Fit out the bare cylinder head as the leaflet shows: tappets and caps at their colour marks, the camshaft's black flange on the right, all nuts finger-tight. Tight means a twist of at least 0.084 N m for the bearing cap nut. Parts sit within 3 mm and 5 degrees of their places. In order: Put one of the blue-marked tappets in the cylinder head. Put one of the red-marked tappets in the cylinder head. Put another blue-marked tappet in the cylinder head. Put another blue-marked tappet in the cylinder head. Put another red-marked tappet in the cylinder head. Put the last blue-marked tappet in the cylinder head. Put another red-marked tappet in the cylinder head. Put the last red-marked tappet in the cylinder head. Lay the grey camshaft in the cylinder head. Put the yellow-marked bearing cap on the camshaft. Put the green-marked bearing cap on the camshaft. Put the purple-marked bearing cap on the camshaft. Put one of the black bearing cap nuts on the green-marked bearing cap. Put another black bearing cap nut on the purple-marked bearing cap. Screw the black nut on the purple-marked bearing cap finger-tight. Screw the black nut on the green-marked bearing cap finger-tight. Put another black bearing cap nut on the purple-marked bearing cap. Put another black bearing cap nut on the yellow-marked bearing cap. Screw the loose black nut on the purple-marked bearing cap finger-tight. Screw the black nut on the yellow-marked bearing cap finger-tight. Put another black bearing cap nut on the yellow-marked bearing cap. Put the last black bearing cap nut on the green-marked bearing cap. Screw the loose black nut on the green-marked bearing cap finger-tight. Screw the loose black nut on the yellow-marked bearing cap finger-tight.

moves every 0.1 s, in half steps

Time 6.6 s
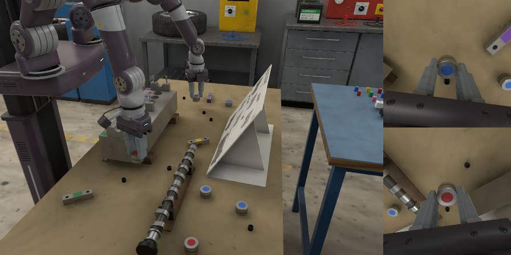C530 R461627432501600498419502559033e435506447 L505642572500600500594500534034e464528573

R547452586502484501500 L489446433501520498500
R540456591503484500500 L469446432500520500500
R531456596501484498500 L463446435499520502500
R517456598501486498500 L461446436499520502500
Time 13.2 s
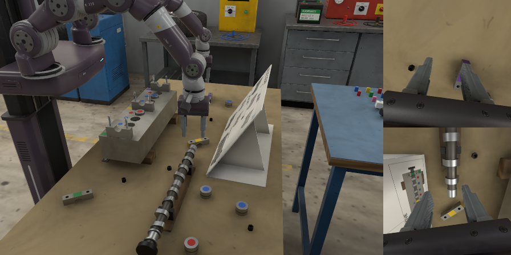C530 R504627459500600500400500510051e453520467 L513640613499600499599501490050e463535596

R526514477 L509532543
R513508487 L503516522
hold
hold
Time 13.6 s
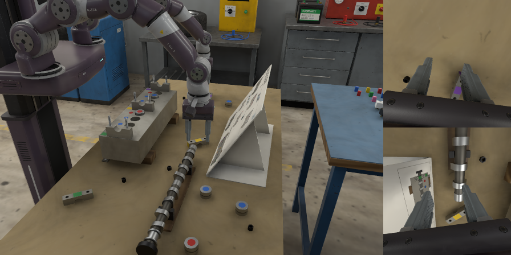C530 R506628457501600500400501509051e454524465 L514643617500600500600500490050e463541599

hold
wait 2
R498498499
L500496497
hold
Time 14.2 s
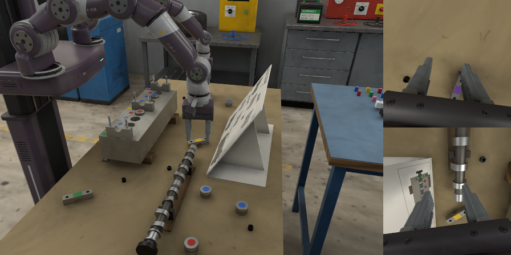C530 R506628457501600500400501509051e454524465 L515643617500600500600500490050e463541599

hold
hold
B504498496
B514491484
B527482470
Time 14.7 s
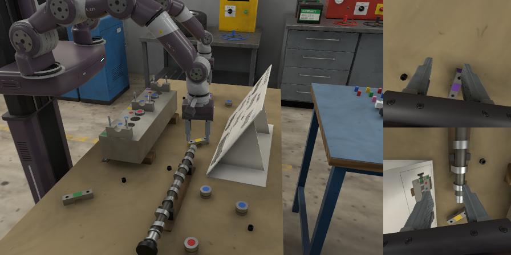C530 R506628453502600499401502511051e456524462 L518642613501600500599499488050e467541595

B536475460
B539474458
B534478463
B522486476
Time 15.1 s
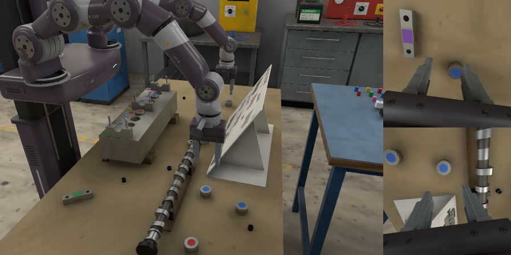C530 R513630424501600500403501523051e462525441 L543643581500600501597501477050e489541571

hold
hold
hold
hold
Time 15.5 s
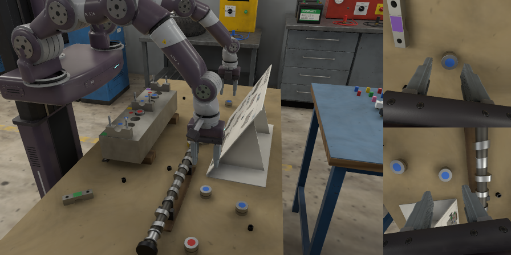C530 R511627422502600500403502524051e462524438 L543642579501600500597500475050e491540568

hold
hold
hold
hold
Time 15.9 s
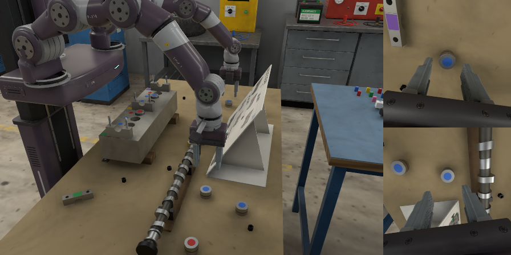C530 R512629421501600500403501524051e462524438 L545643578500600501597500475050e491541568

hold
hold
R501532496 L502486494
R501562493 L505476491
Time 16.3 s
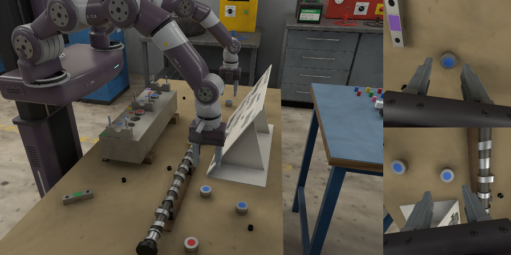C530 R512631422501600500403501524051e463526438 L545642578500600500597500475050e491540568

R499566494 L503492492
R500550497 L498514496
R498526499 L497516500
hold
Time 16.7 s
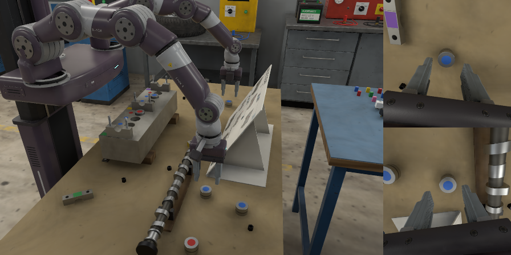C530 R513642421501600500403501524051e465535437 L545643577500600500597500475050e491542568

R498498499
hold
hold
hold
hold
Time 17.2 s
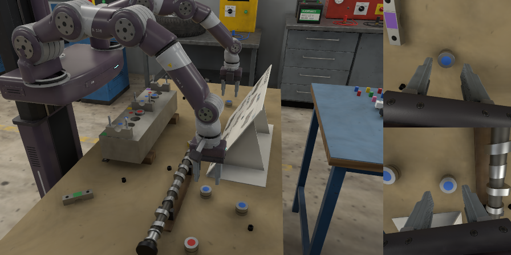C530 R513642421501600500403501524051e465535436 L545643578500600500597500475050e491542568

R496498499
hold
hold
hold
R496518499 L495516496
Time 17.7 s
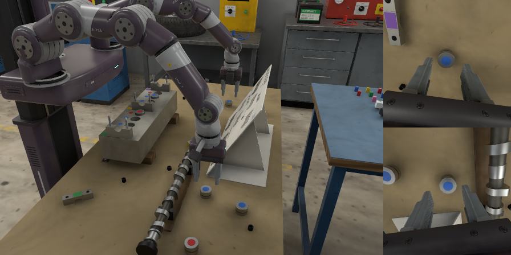C530 R512642421501600500403501524051e465535436 L545643578500600500597500475050e491542568

R492536497 L492536497
R495544496 L494542498
R497538498 L498536499
R497522500 L498520499
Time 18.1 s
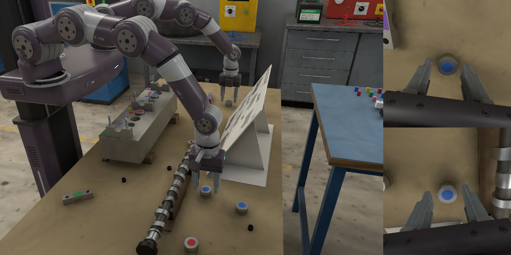C530 R512649420501600500403501524051e466542436 L545650577500600500597500475050e492549568

hold
hold
hold
R498498499500500500460 L498498499500500500460
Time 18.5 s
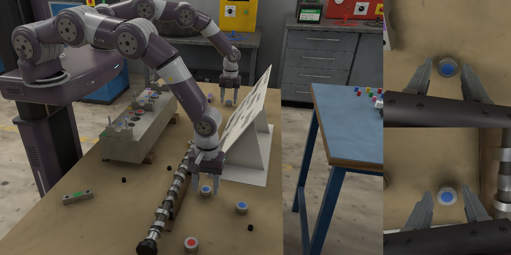C530 R512651420501600500403501524051e466543436 L545652577500600500597500475050e492549568

R498498499500500500460 L498498499500502500460
R498498499500500500461 L497498500500502500460
L497498500500500500490
R497492500 L494494498500498500490
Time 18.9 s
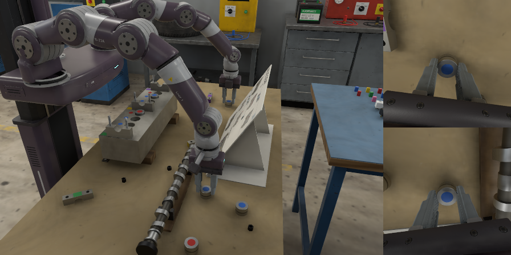C530 R512651420501600500403501524033e466543436 L545652577500600500597500474033e492549568

R496460502 L481472485500500500490
R492424504 L462446470
R482404514 L439438454
R470400525 L422446441
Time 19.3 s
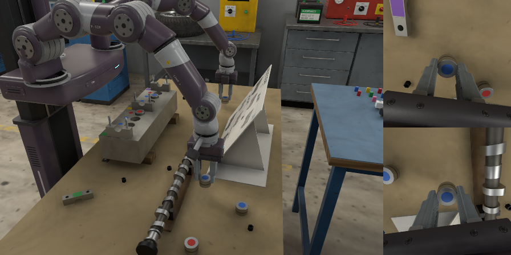C530 R511638421502600499403502524033e463530437 L538644572501600500597499475033e490535565

R456410542 L417454434
R447426557 L417458434
R437446567 L419460435
R429460574 L419460435
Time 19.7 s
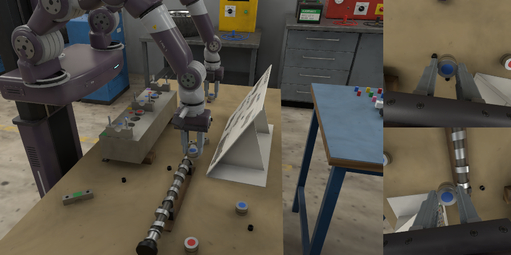C530 R500623433502600499403502524033e456511444 L520635558501600501597499475033e483518556

R425472578 L417458434
R424478580 L416458436
R423482582 L416458436
R423482582 L419456435
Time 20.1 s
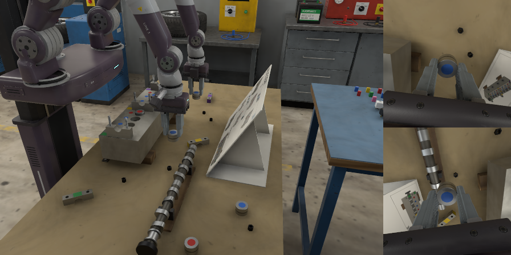C530 R485618450502600499403502524033e448501454 L503626545501600501597499475033e473505547

R424480580 L419456435499500502500
R424480580 L417456437
R424482580 L415458440
R422482579 L411460445
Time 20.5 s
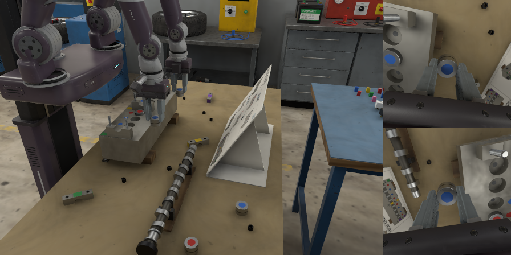C530 R470614467502600499403502524033e439493465 L486617532501600501597499475033e460495539

R424482580 L405468453
R424488580 L399478463
R429502574 L398494480
R439518564 L407510495
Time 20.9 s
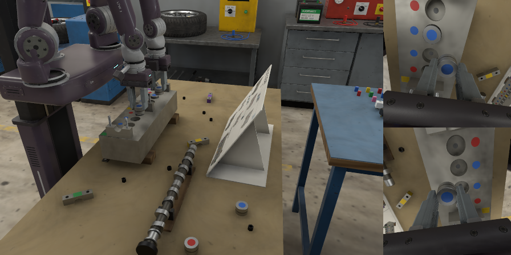C530 R454612484502600499403502524033e430490475 L465613524501600500597499475033e447489534

R463534540 L443530501
R486540514 L480540499
R499528502e518518509 L498528499e511526493
Re511504506
